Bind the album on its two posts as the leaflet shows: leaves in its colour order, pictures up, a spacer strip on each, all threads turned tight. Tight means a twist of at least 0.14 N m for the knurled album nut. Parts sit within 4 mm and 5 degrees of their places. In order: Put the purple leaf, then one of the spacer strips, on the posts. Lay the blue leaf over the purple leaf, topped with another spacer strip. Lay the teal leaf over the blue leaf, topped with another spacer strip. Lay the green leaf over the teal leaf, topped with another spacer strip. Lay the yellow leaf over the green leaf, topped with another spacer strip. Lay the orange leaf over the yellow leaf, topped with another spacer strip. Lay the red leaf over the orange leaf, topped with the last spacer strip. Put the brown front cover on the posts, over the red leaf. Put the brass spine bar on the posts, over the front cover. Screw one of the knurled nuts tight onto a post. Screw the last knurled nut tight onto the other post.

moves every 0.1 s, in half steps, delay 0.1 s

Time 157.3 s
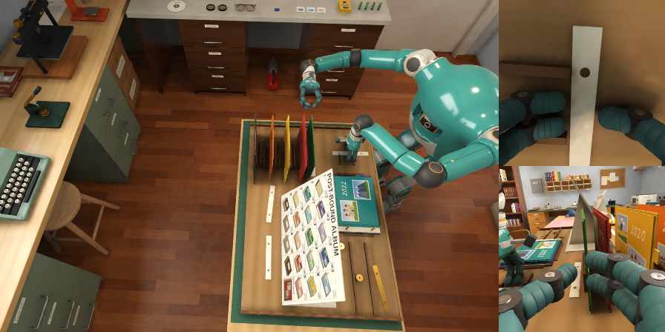C562 R569766472496500400400500504007t500487645i512512646m488511646e636782564 L610799428500600500501500600025t500521629i512479630m488480630e653732368

Li500505500m500505500
hold
Lt500497500i500504500m500504500
Li500504501m500504501
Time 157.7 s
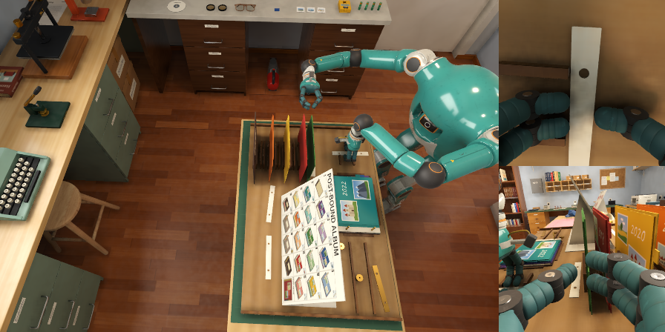C562 R569766472496500400400500504007t500487645i512512646m488511646e636782564 L610799428500600500501500600017t500518629i512484630m488484630e653732368

L500506500500500500500t500497501i500504501m500504501
Lt500502501i500501501m500499501
Lt500500499i500500499m500500499
Lt500498498i500501499m500502499
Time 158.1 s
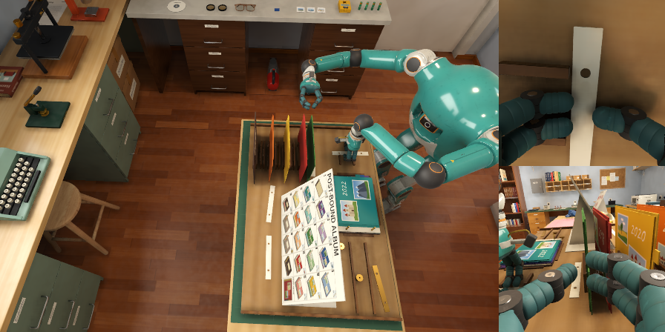C562 R569766472496500400400500504007t500487645i512512646m488511646e636782564 L610799428500600500501500600015t500517629i512486631m488486630e653732368

L500506500
L500504500i500502500
L500498500
L500490500
